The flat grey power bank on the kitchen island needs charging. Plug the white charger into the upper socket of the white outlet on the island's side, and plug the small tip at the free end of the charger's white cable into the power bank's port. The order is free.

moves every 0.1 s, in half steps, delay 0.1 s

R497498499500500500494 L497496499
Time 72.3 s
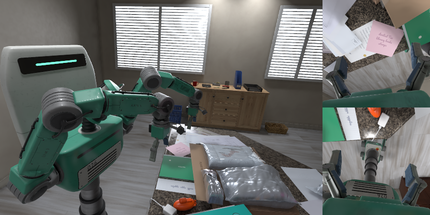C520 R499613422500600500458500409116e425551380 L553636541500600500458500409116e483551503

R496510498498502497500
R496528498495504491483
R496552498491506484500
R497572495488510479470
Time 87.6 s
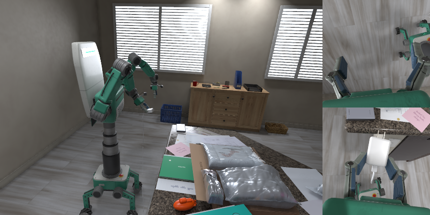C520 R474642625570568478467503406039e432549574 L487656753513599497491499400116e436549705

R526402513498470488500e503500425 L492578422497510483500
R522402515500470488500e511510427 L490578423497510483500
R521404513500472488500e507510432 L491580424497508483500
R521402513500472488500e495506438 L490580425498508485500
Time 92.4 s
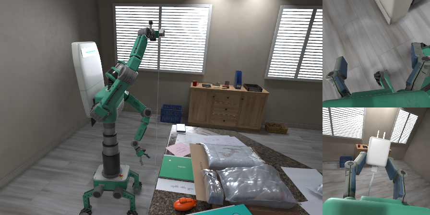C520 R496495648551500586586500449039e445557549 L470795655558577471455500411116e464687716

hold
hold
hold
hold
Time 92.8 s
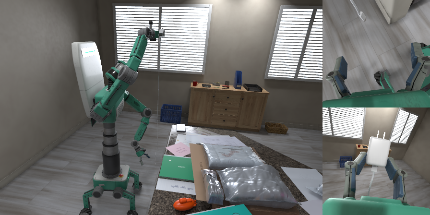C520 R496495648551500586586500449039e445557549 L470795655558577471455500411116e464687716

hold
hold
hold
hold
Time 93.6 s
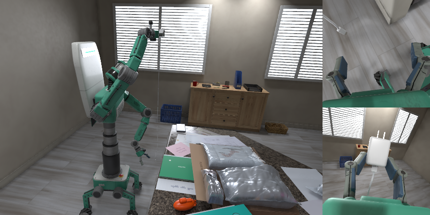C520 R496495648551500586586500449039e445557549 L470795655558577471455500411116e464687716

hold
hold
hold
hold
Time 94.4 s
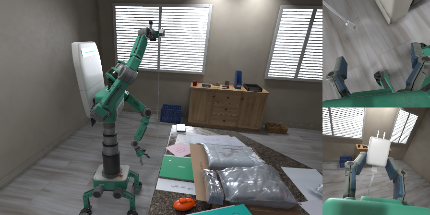C520 R496495648551500586586500449039e445557549 L470795655558577471455500411116e464687716

hold
hold
hold
hold
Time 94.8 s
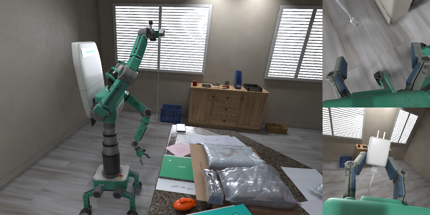C520 R496495648551500586586500449039e445557549 L470795655558577471455500411116e464687716

hold
hold
hold
hold
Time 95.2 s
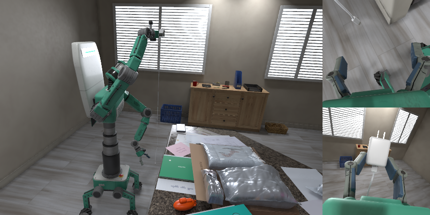C520 R496495648551500586586500449039e445557549 L470795655558577471455500411116e464687716

hold
hold
hold
hold
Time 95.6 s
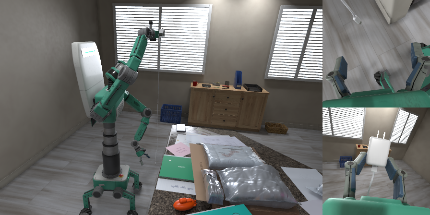C520 R496495648551500586586500449039e445557549 L470795655558577471455500411116e464687716

hold
hold
hold
hold
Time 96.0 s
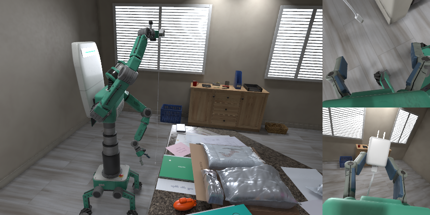C520 R496495648551500586586500449039e445557549 L470795655558577471455500411116e464687716

hold
hold
hold
hold
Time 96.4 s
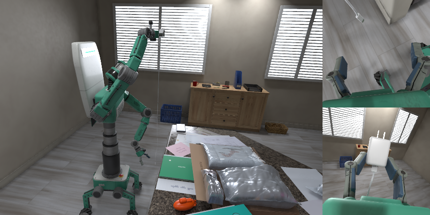C520 R496495648551500586586500449039e445557549 L470795655558577471455500411116e464687716

hold
hold
hold
hold
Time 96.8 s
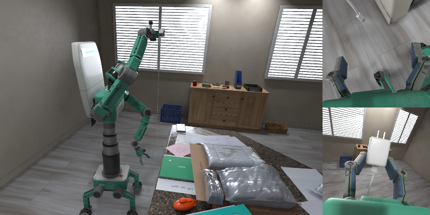C520 R496495648551500586586500449039e445557549 L470795655558577471455500411116e464687716

hold
hold
L507496500497508499493
L514496501496516498480
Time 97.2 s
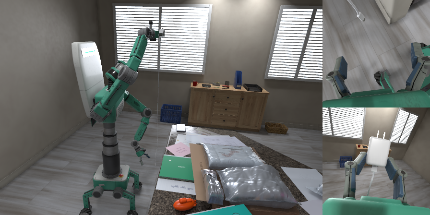C520 R496495648551500586586500449039e445557549 L470795655558577471455500411116e464687716

L523496503494524497500
L527498503494530497466
L531496505491532496500
L531496505491534496484
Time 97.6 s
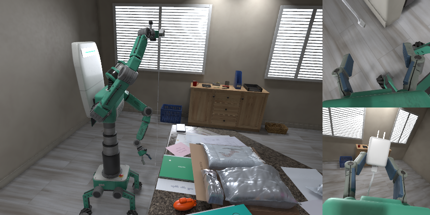C520 R496495648551500586586500449039e445557549 L474795655553574459442498419084e466684718

L530496504491534496500e502488529
L530496504491534496485e500492528
L531496505492534498500e499494526
L531496505492536498486
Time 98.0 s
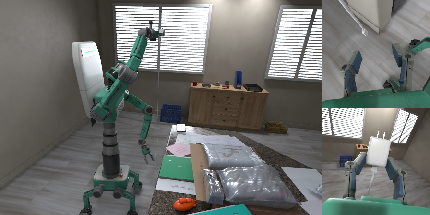C520 R496495648551500586586500449039e445557549 L481795656544569443424495435056e467681724

L531496505491534496500
L526496506493530495493
L520496502494524497500
L514496501496518498500
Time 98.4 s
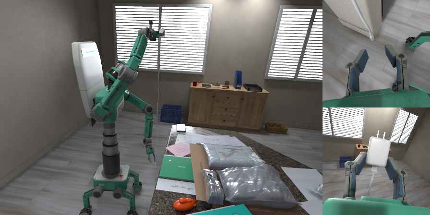C520 R496495648551500586586500449039e445557549 L487795658530565430411494455036e467681726

L506496499497510499500
L502496499500504500500
hold
hold
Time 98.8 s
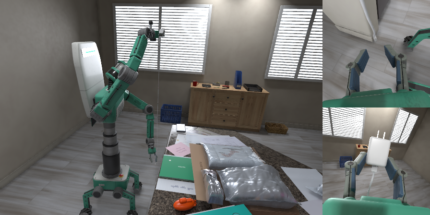C520 R496495648551500586586500449039e445557549 L490795658524563427407494464036e468680724

hold
hold
L496496498
hold
hold
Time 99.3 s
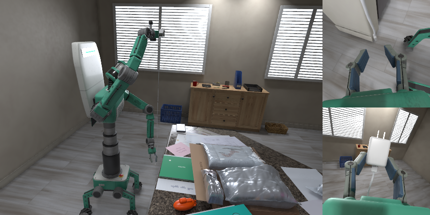C520 R496495648551500586586500449039e445557549 L490795658524563427407494464036e468680724

hold
L502496487499500498496
L507496475499500498492
L510498465499500498500
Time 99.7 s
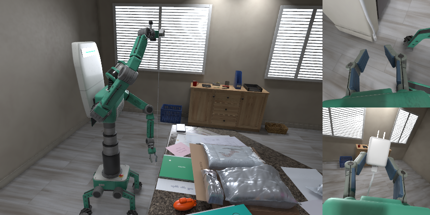C520 R496495648551500586586500449039e445557549 L490795657525563427407494464036e468680723

L511498466499500498488e497510479
L510496469e496510484
L510496473501498497500e498506485
L505496481
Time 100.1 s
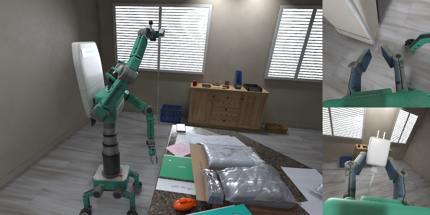C520 R496495648551500586586500449039e445557549 L492795650525562426407494464024e467682719

hold
hold
hold
L498496501500500500476
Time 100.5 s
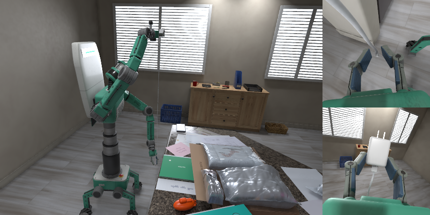C520 R496495648551500586586500449039e445557550 L493795648526562426407495463024e467682718

hold
hold
hold
hold
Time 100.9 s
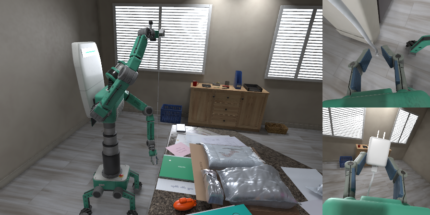C520 R496495648551500586586500449039e445557550 L493795648526562426407495463023e467682718

hold
hold
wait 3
R500520496496506505500 L498488504497498502500
R506548490494512510500 L498478508494496506500
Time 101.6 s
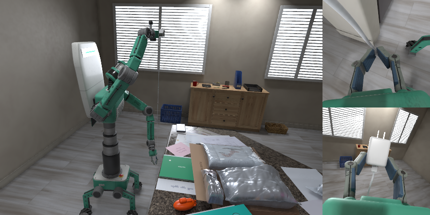C520 R496495648551500586586500449039e445557550 L493795648526562426407495463006e467682718

R509574483490518515500 L499468514491496508500
R512592477489522520500e490504458 L499462519487494510500
R514602476485524522500e490502462 L500456523486492512500
R515606478485526522500e488500470 L500450523485490513500
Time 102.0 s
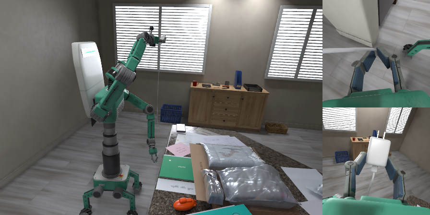C520 R498509645560510579579505439039e442557542 L493790651526559424409488460006e469679722

R515606478485526522500e485498478 L500448523483490514500
R515608478484526525500e489498485 L499448526482490513500
R515606478484526525500e493498492 L499448526482492513500
R515606478486526524500e496498498 L499450526483492514500
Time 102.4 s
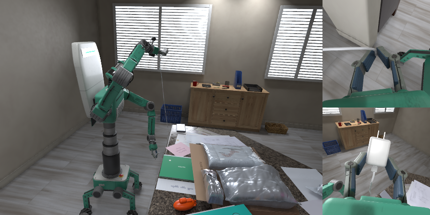C520 R502532641571528565565510425039e439557536 L493780656526553419414475456006e471672730

R515606478485526522500e499500503 L501450525483492514500
R514606476485526522500e502498508 L502448524483490514500
R512608477485526522500e507500512 L506446522483490514500
R512606477486526524500e511500515 L507446521483490514500
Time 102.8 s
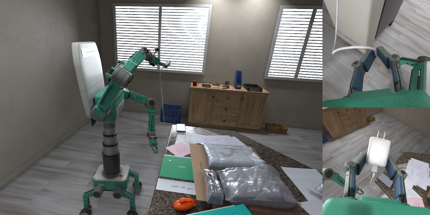C520 R506555636575546547548511413039e438556535 L493770662527545415421460454006e472666738

R510606473486526524500e513502515 L509446520483490514500
R506606474488524523500e515504514 L511446519483490514500
R500606472489522520500e518508511 L512446516483492514500
R498604469489522520500e519510510 L516446516484490512500
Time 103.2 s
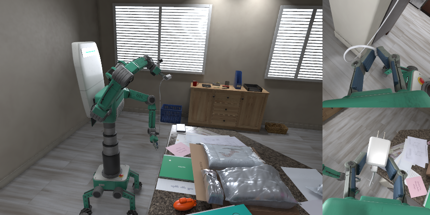C520 R509578631573562528529509405039e439557537 L495759666529538412429447454006e472659744

R496604468491520521500e520512507 L519444512484490512500
R493606467491520521500e522514506 L521442513483490514500
R487604466493518520500e523516503 L522442510483490514500
R484602463495518519500e522516499 L524444509483490514500
